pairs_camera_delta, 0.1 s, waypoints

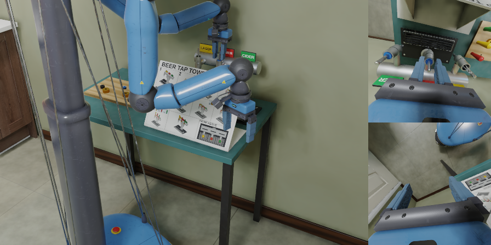R 180 31 1403, 2 86 50, -64 -37 67, 94. L 154 -295 1864, 0 86 50, -87 -25 43, 28. Base. Camera 969, -1 -86 -50

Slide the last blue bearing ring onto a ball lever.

R: position x=+0 y=+0 z=+0 rotation rx=+0.4 ry=+0.1 rz=+0.1 | L: position x=-20 y=-5 z=-20 rotation rx=+0.3 ry=-0.2 rz=-0.7 | base forward=+0 left=+0 turn_left=+0.0
